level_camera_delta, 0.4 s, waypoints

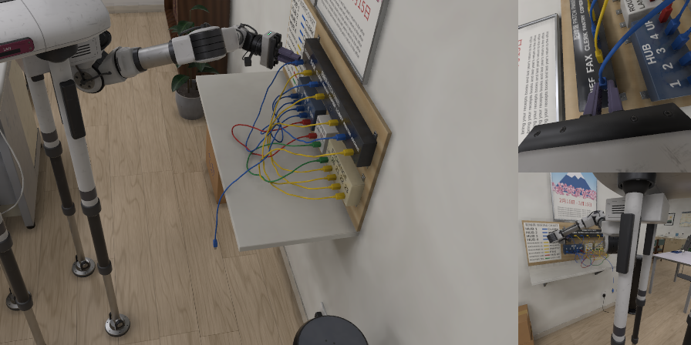R 195 931 1512, 85 0 -53, 0 100 1, 12. Base. Camera 1988, 6 69 72, 100 -8 0

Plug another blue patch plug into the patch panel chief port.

R511501503500500500488 B500500500
